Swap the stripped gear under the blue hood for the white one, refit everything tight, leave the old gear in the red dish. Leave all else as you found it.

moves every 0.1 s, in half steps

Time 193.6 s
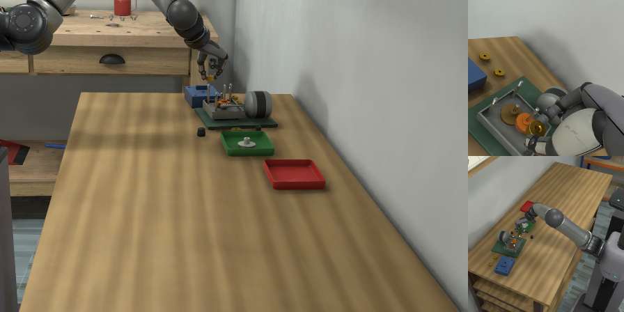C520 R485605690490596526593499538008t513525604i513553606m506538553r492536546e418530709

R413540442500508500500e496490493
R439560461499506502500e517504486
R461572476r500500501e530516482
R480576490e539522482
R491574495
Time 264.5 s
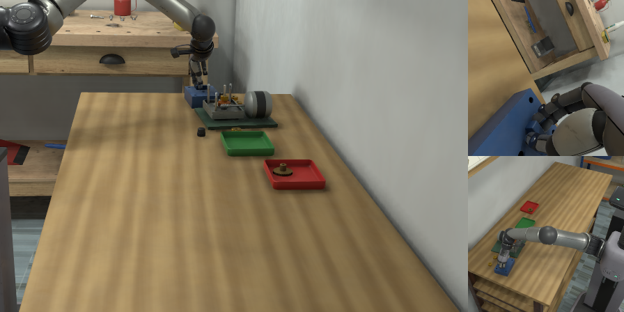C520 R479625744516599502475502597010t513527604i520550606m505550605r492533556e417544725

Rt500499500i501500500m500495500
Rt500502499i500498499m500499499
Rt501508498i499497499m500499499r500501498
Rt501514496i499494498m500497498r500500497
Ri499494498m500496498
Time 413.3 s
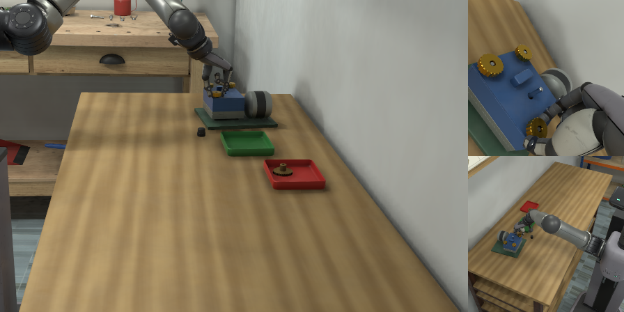C520 R492615689499600500596501529010t513523604i513555605m505537554r492534549e419536715

R496498499500622500500e442530581
R498498499498612499500m500501499r500501499
R498498501499602498500e462584585
R498498501499598498500
R498498501500602500500
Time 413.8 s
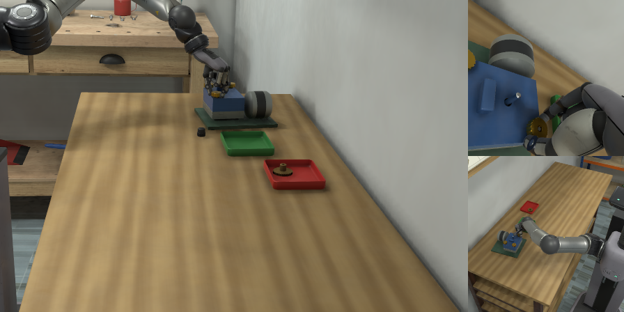C520 R492615689500600500587500450011t513524604i513555605m505538552r492535548e409548733

R498498501500606500500t502513496r499501499
R498498499500616500500e520626523
R498498499500626500500
R498498499500634500500e565578472
R498498499500636500500
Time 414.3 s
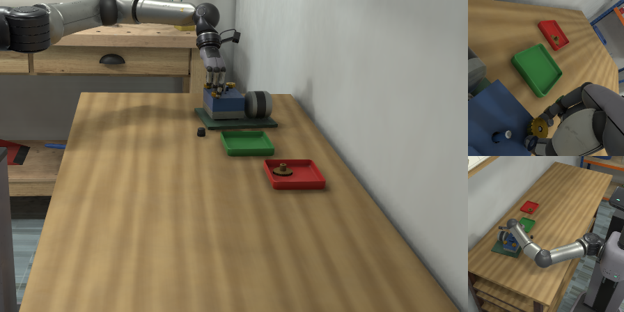C520 R492616689500600501514501401010t512524604i513555605m505538552r491536547e415573737

R498498499500636500500
R498498501500636500500
R496498501498604499500
R496498501500560500500t507513497r500501500
R495498503500522500500
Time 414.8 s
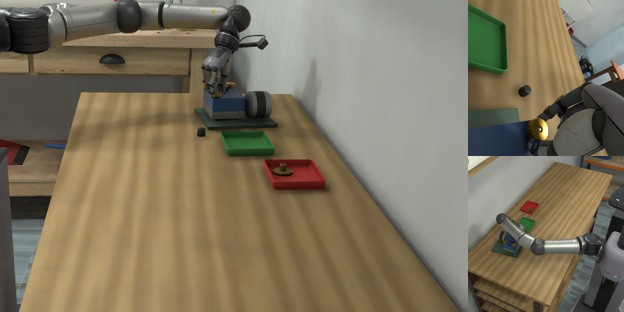C520 R492615689500600500441500419010t508524604i513555605m505538552r491536547e431575723

Rt511513497
R500498500
Rt507512497i501487496
Rt503505499i500494499
Rt499500500i500501500e501490498
Rt500498500i500502500
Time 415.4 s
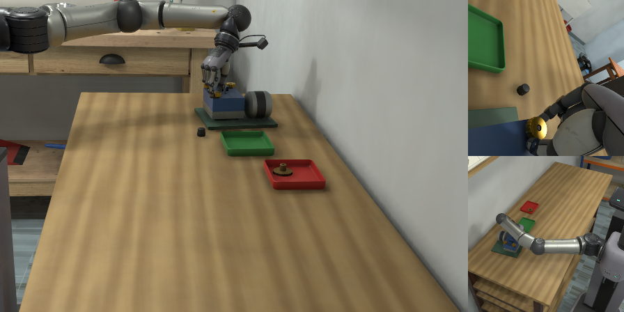C520 R492615689500600500440500420012t508523604i512557606m505538552r491537547e431574723

Rt501497500i501503500
Rt502496500i501503500
Rt502495500i500504500m500499503r500499503
Rt502496500m500500505r500499504
Rm500500505r500499504
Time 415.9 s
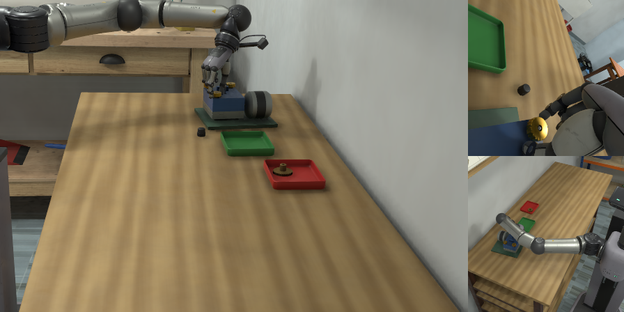C520 R492615689500600500441500420020t511518604i513562606m505538556r491536550e431573723

Rt502499501m500500505r500499504
Rm500499504r501499504
Rt501500500m500499504r501499504
Re503490497
R498494499
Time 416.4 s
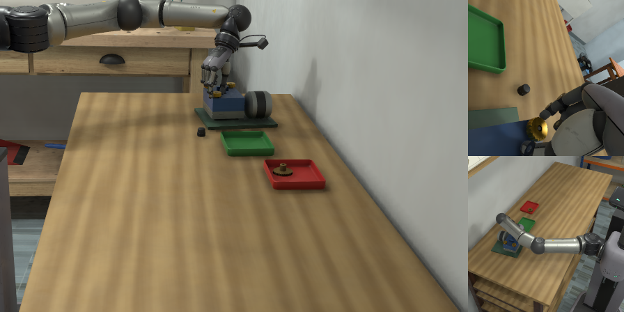C520 R492615689500600500440500420020t512517604i513562606m505536562r492534555e431573723

R498488499m500500501
R498480499
R498474499
R498478499
R496486499
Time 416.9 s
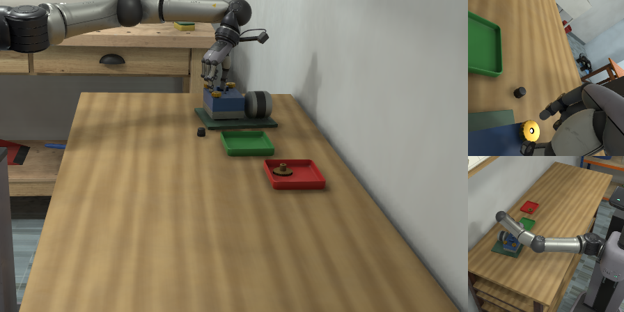C520 R492611689500600500441500420020t512517604i513562606m505536562r492534555e431570722

hold
hold
hold
R492486485500476500500t500501500i500498500
R487474467500448500500t501505500i501493499m500500499r500500499
R479472446500416500500t500502500i500498500m500501500r499500500
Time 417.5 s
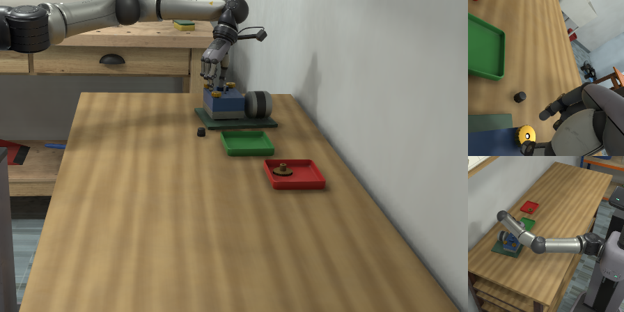C520 R492610686500600500451500413017t513518604i513560605m505536562r492534555e428569725

R472482433500394500500t500505499i500495499m500500499e426476559
R469502424500380500500t500499500i500502500m500500501r500500501
R469520422498378499500i500501500
R473546431496394499500
R477570443496416499500
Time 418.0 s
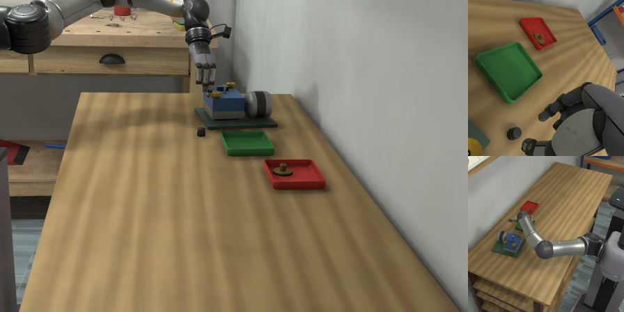C520 R486611672500600502532502405016t513520604i513559605m505536562r492534556e415558734

R484582464496444499500
R489580480498470499500
R494552492499488498500
hold
hold
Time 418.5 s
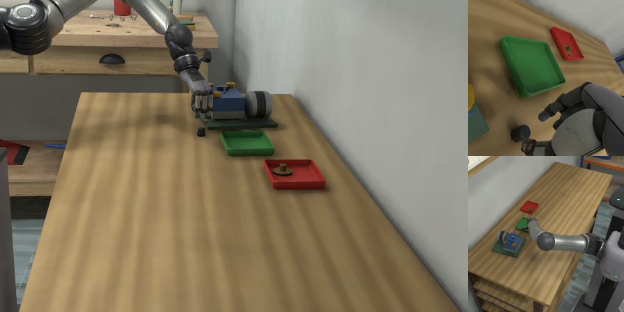C520 R484625667500600500555500416016t513519604i513559605m505537563r492534556e417551729

R498500501500500500500
hold
R498504499
R499522498
R501540496
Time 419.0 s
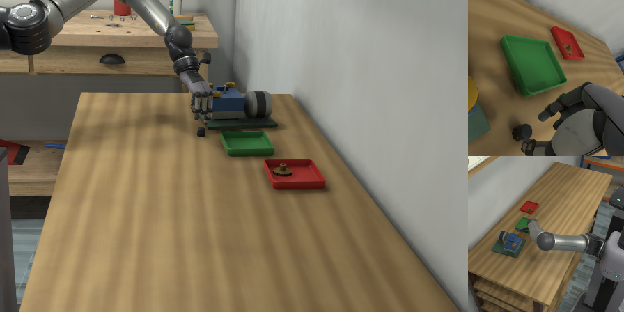C520 R484627667500600500555500416016t513519604i513559605m505537563r492534556e417551729

R501548496
R501542498e518518495
R498524499e511514497
hold
hold
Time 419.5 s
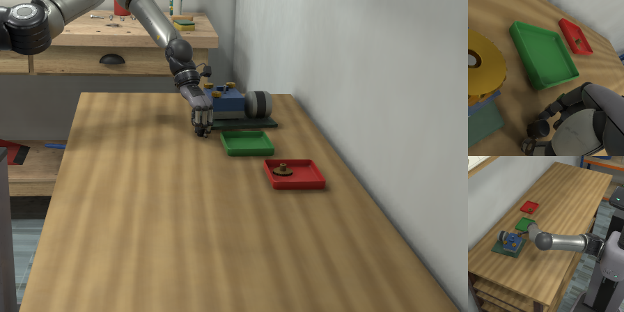C520 R484634666500600500555500416016t513519604i513559605m505537563r492534556e420554728

R498500501
Ri499501500
Rt500504500i499497500
Rt500505500i500496500
Ri500495500
R498500499t500504500i501494500
Rt500503500i501494500
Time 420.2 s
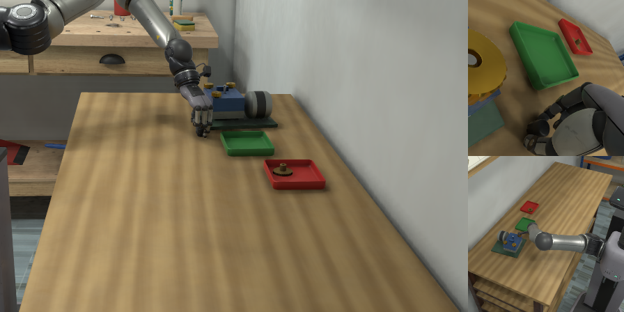C520 R484634666500600500555500416009t513525604i513556606m505537563r492534556e420554728

Rt500503500i501494500
Rt500501500
Rt500503499i500494498m500500499r500500499
Rt500507498i501491497m500500497r500500497
hold
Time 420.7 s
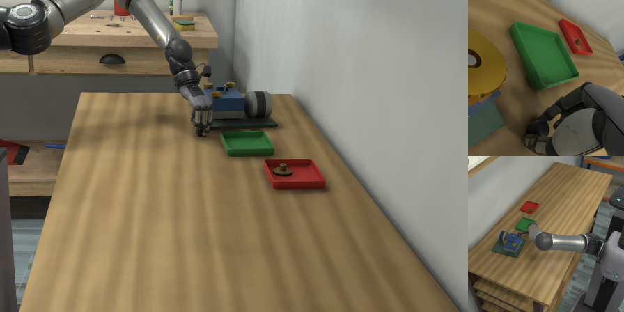C520 R484634666500600500555500416007t513525604i513553605m505537561r492534554e420554728

Rt500509498i501492498m500500497
Rm500500497r500500498
Rt501508498r500500498
Rm500500497r500500498
hold
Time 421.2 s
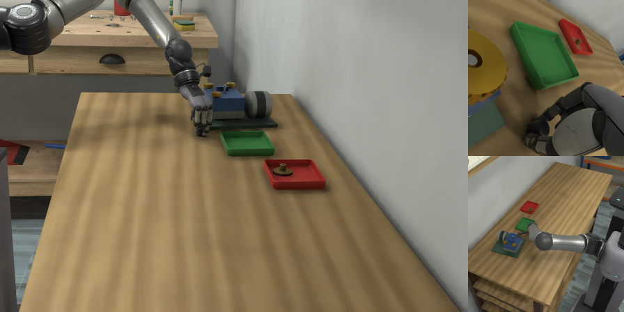C520 R484634666500600500555500416006t513526604i513553605m506537557r492534551e420554728

Rm500500497r500500498
R498498499
R498488499
R498476499m500501499r500501498
R498460499
R498452499
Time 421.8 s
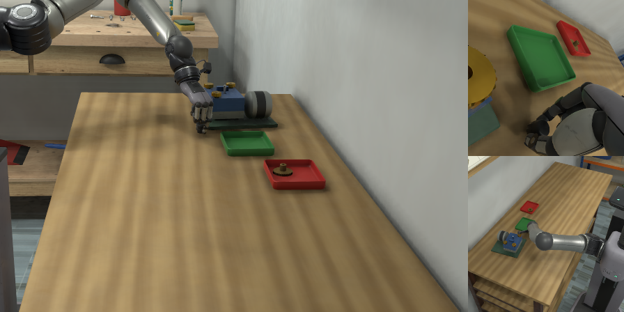C520 R484631666500600500555500416007t513526604i513553606m506538554r492535548e419553728

R498462499
hold
hold
hold
hold
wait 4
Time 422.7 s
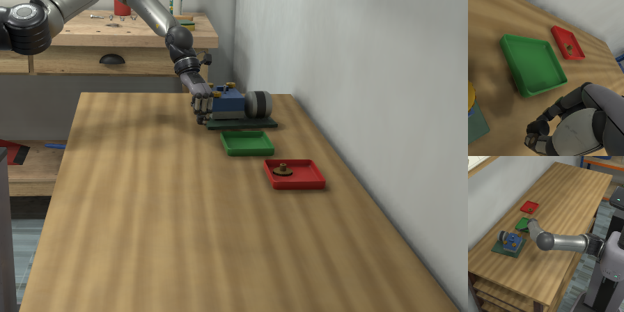C520 R484626666500600500555500416007t513526604i513553606m506538554r492535548e418551729

R501468504500494500500
R504438516500486500500
R513416539500470500500
R521416563500452500500
R532428589501432498500e461422470
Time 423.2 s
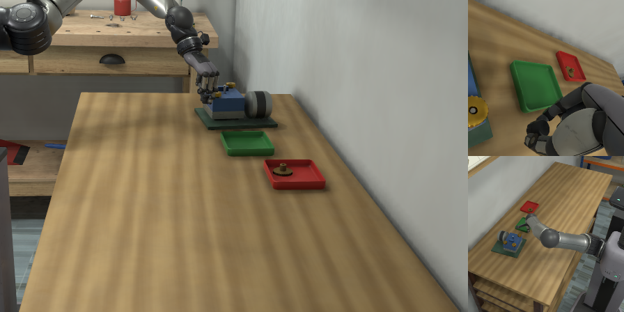C520 R487613674500600500571500429007t513526604i513553606m506538554r492535548e412544728

R539442606502418499500e469414449
R541458613502414499500
R541472606502418499500
R533482585501434498500
R521488561501452498500
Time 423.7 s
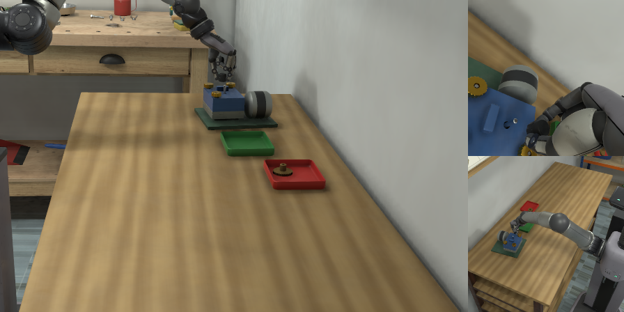C520 R496606695500600501598500480007t513526604i513553606m506538554r492535548e409528715

R511492534501472498500
hold
hold
hold
R498514501t501510497i502490497r500501500
